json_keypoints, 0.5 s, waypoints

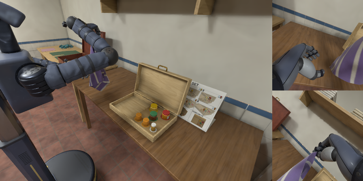R 540 49 554, 54 19 -82, 77 28 57, 0, tips 12 47 123, 23 50 126, 3 52 126, -12 47 122, -28 49 109. L 493 233 190, 22 -79 -57, -97 -26 0, 45, tips 15 -17 124, 21 -77 125, 4 -77 125, -12 -78 122, -28 -79 109. Base. Camera -29 -849 708, 65 56 -51, 66 -75 2
{"right": {"points": [475.7, 25.6, 652.1, 532.6, 45.8, 547.9, 548.0, 51.4, 559.3], "thumb": [11.8, 47.2, 123.5], "index": [22.7, 50.0, 125.6], "middle": [2.8, 52.4, 126.3], "ring": [-12.3, 47.3, 121.9], "little": [-28.0, 49.5, 109.3]}, "left": {"points": [467.0, 327.5, 258.1, 461.5, 224.1, 189.4, 524.3, 241.0, 189.6], "thumb": [14.9, -16.9, 124.2], "index": [20.9, -77.2, 125.1], "middle": [3.9, -76.6, 125.1], "ring": [-12.5, -77.6, 121.6], "little": [-27.9, -79.3, 109.3]}, "base": [0.0, 0.0, 0.000]}

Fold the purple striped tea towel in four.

{"right": {"points": [475.6, 25.7, 652.2, 532.4, 45.7, 547.9, 548.2, 51.5, 559.6], "thumb": [18.9, 76.7, 107.8], "index": [18.4, 30.4, 115.9], "middle": [4.8, 41.5, 120.4], "little": [-27.9, 49.5, 109.4]}, "left": {"thumb": [14.9, -16.8, 124.2], "ring": [-12.6, -76.9, 121.6], "little": [-27.9, -79.5, 109.3]}}
